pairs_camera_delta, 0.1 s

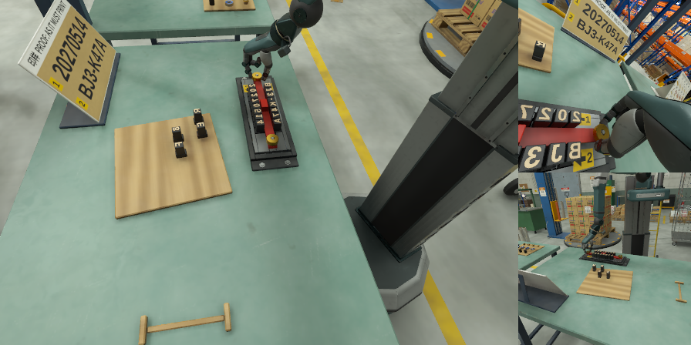R -8 -283 841, -4 59 80, -88 -40 26, 13, tips 7 27 124, 16 65 125, 6 45 70. Base. Camera 555, 4 -60 -80

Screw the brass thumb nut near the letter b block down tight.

position x=+1 y=-2 z=+1 rotation rx=-0.2 ry=+0.1 rz=+0.3 grip=+5 thumb thumb_x=+11 thumb_y=-4 thumb_z=+0 index index_x=-2 index_y=+7 index_z=+0 middle middle_x=+0 middle_y=+0 middle_z=-1 | base forward=+0 left=+0 turn_left=+0.0
